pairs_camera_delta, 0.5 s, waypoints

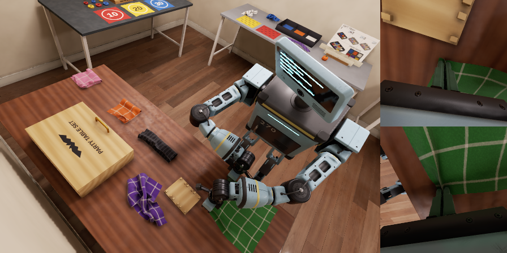R 221 287 1120, -19 61 76, -63 52 -58, 2. L 86 391 1003, -19 62 76, 63 -52 58, 2. Base. Camera 1005, 19 -62 -76

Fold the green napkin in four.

R: position x=+1 y=-3 z=-5 rotation rx=+0.4 ry=+0.3 rz=-0.2 grip=-1 | L: position x=+1 y=-3 z=-4 rotation rx=+0.0 ry=+0.1 rz=-0.1 grip=+2 | base forward=+0 left=+0 turn_left=+0.0
